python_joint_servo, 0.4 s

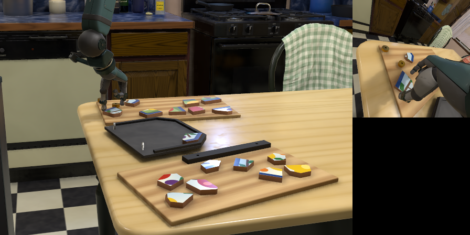R joints -59 87 114 -59 11, 229 321 790, -9 7 -99, 64 77 0, 40, tips 15 9 124, 15 85 125, 6 44 74. Torso joints 877. Base. Camera 409 -1138 1198, 1 96 -29, 100 0 2
arm.servo_j([-1.028, 1.523, 1.997, -1.033, 0.184])
arm.gripper.move(0.040)
arm.move_thumb(0.015, 0.009, 0.124)
arm.move_index(0.015, 0.085, 0.125)
arm.move_middle(0.006, 0.044, 0.074)
torso.move(0.877)
base.move(0.000, 0.000, 0.000)

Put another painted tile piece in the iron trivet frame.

arm.servo_j([-1.027, 1.576, 1.938, -1.028, 0.183])
arm.gripper.move(0.037)
arm.move_thumb(0.015, 0.010, 0.124)
arm.move_index(0.015, 0.083, 0.125)
arm.move_middle(0.006, 0.044, 0.075)
